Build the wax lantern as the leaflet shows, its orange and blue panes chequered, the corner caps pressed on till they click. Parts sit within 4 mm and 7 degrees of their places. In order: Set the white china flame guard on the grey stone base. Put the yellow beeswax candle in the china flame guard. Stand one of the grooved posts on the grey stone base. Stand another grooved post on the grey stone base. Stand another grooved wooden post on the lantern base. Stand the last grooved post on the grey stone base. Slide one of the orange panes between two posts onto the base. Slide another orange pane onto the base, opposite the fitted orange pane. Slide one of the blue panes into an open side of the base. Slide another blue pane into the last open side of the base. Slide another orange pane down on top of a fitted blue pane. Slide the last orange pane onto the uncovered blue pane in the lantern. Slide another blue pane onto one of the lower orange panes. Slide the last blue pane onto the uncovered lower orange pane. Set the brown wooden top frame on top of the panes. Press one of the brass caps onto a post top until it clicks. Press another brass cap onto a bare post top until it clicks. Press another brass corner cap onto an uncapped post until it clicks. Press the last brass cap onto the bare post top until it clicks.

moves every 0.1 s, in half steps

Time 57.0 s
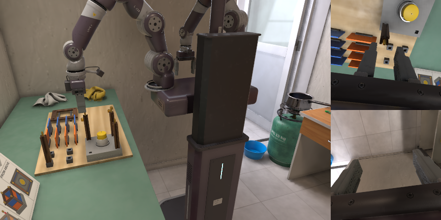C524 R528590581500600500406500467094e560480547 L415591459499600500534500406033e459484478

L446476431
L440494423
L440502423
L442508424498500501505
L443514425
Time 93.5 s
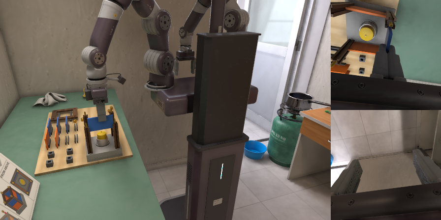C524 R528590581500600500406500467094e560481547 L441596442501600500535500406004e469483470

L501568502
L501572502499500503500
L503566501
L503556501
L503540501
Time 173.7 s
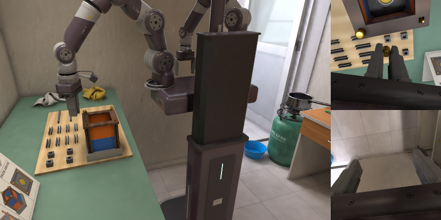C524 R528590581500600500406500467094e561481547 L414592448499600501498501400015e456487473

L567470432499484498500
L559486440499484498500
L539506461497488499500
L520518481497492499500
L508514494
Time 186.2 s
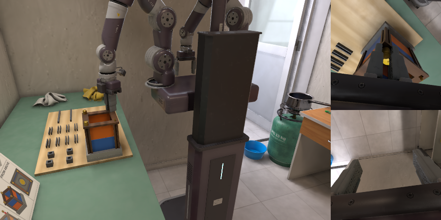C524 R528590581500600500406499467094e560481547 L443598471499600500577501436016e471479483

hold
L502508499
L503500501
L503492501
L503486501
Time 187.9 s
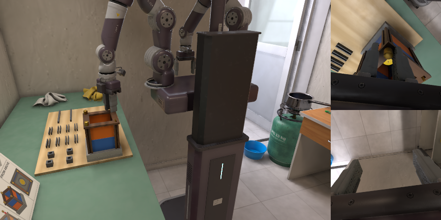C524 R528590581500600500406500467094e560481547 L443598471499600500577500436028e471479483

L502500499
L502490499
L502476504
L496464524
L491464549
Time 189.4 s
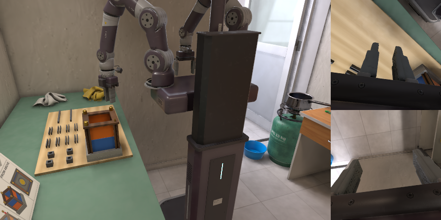C524 R528590581500600500406500467094e560481547 L429609521500600499577499436028e455488510

L480538595
L480538595
L480540595
L481540592
L483542582
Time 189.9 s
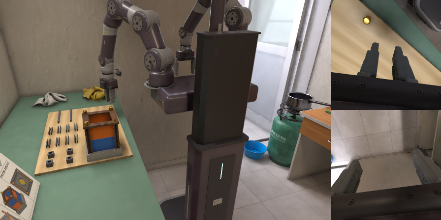C524 R528590581500600500406500467094e560481547 L423620547500600499577499436028e448501528

L485542570
L490536547
L496524524
L500512509
hold
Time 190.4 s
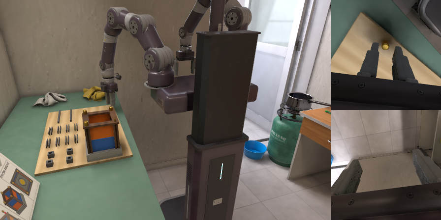C524 R527590581500600500406500467094e560481547 L420628559500600500577500436028e446510536

hold
hold
L502510499
L501522497
L499528498
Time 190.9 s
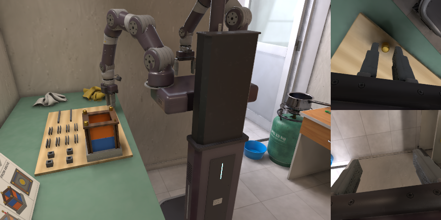C524 R528590581500600500406500467094e560481547 L420631559500600500577500436028e445512537

L502526499
L504514498
hold
hold
L502498499500500500472
hold
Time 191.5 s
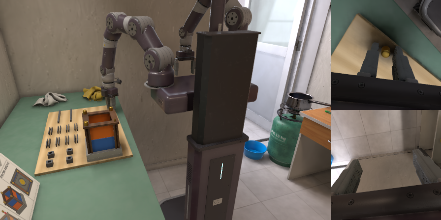C524 R528590581500600500406500467094e560481547 L420635559500600500577500436028e443516537

hold
hold
hold
hold
hold
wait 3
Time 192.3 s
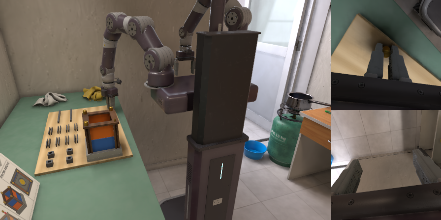C524 R528590581500600500406500467094e560481547 L420635559500600500577500436015e443516538

L502484499
L503468496
L505446487
L509430473
L515426450
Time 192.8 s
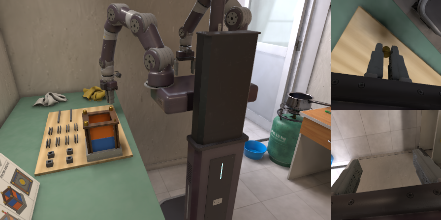C524 R528590581500600500406500467094e560481547 L421622555500600501577501436015e447506533

L520434428
L524448412
L525458405
L526462403
L527466404
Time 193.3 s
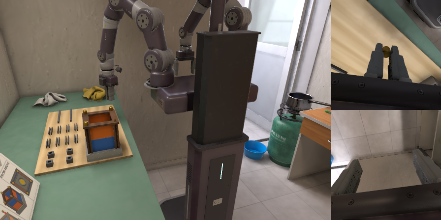C524 R527590581500600500406500467094e560481547 L427609530500600501577501436015e454491516

L527466404
L527464402
L527464400
L527466400
L527466402
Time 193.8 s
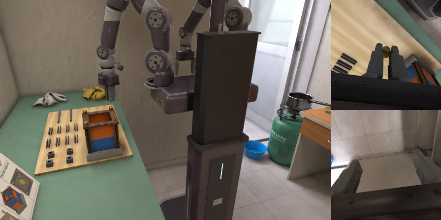C524 R528590581500600500406500467094e560481547 L435600504500600501577501436015e464482499

L526464403
L526464403
L527466402
L527466402
L526466403
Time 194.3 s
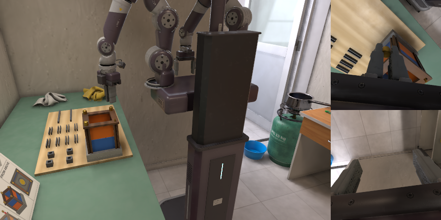C524 R528590581500600500406500467094e560481547 L442591478499600501577502436015e477476489

L526466403
L527466400
L527470400
L526480403
L523508415
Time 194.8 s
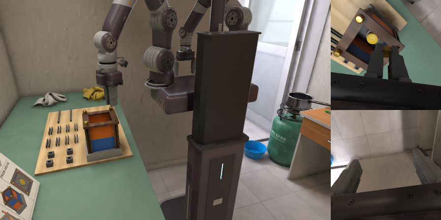C524 R528590581500600500406500467094e560481547 L449584452499600501577501436015e482474483

L518534433
L512538461
L505530487
L502516499
L503504501
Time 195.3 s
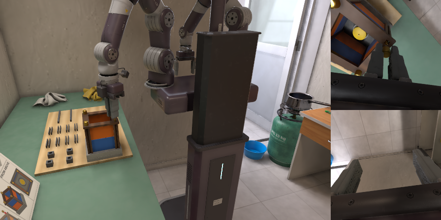C524 R528590581500600500406500467094e560481547 L450592445500600500577500436015e477478475

hold
hold
L504504503
L506512508
L505518506
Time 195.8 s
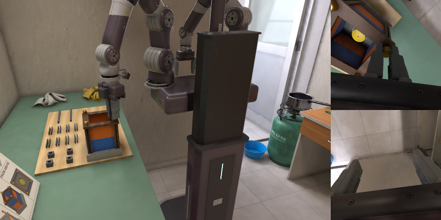C524 R528590581500600500406500467094e560481547 L451594446500600500577500436015e476478474

L504518503
L503518501
L503518501
L503518501
L501522502
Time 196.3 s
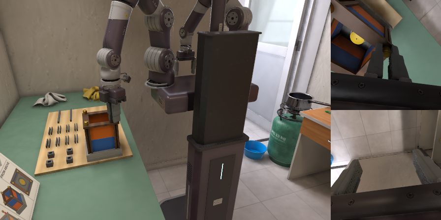C524 R528590581500600500406500467094e560481547 L451597446499600500577500436015e474480472

L501524502
hold
L503510501
L503502501
L501494502
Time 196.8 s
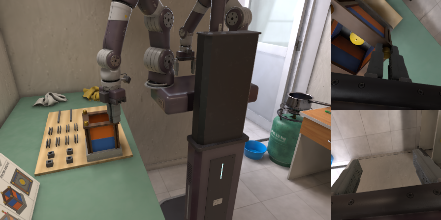C524 R528590581500600500406500467094e560481547 L451598446500600500577500436015e474480472

L503488501
L503488501
L503492501
hold
hold
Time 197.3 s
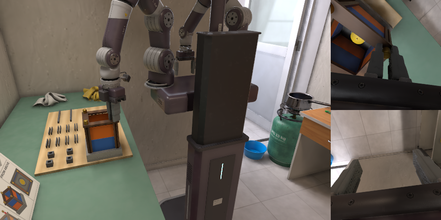C524 R528590581500600500406500467094e560481547 L451596446500600500577500436015e475480473

L503500501
L503506501
L503508501
L503506501500500500513
L503502501
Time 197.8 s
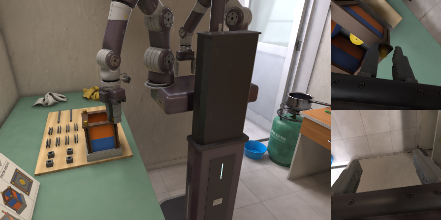C524 R528590581500600500406500467094e560481547 L451597446500600500577500436028e474480472

hold
hold
hold
L500490500
L500476504500500500504
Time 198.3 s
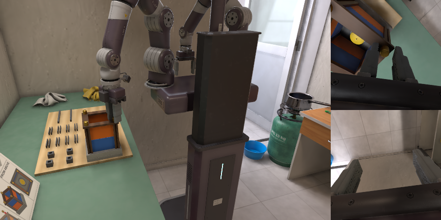C524 R528590580500600500406500467094e560481547 L451596446500600500577500436029e475480472

L496462529
L493454555500500500507
L490458579
L486466594500500500505
L485472601
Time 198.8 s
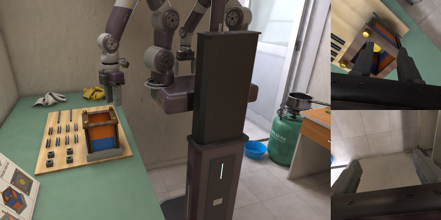C524 R528590581500600500406500467094e560481547 L448586464500600498577499436044e483474486

L484474604503500501505
L484476604
L486476603504500500506
L484476604
L484478604503500501505
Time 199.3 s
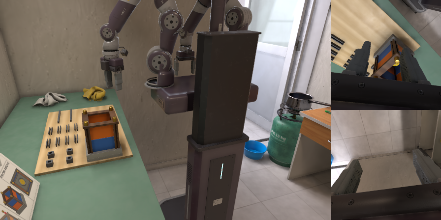C524 R528590581500600500406500467094e560481547 L444580490500600499577499436055e491473493

L485484597
L487490587504500500500
L492502560
L497510535
L501508515
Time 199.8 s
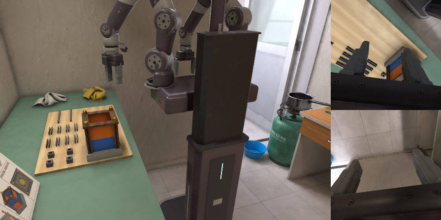C524 R528590581500600500406500467094e560481547 L440579509500600499577500436060e487473495

L502502504
hold
hold
hold
hold
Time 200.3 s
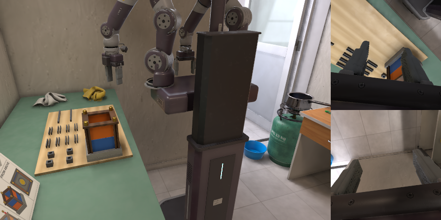C524 R528590581500600500406500467094e560481547 L440579509500600500577500436060e486473495

hold
hold
hold
hold
hold
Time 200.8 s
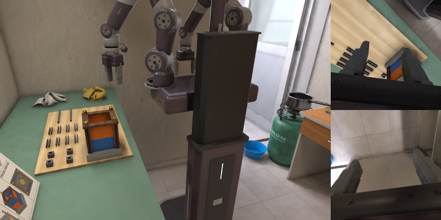C524 R528590581500600500406500467094e560481547 L440579509500600500577500436060e486473495

done
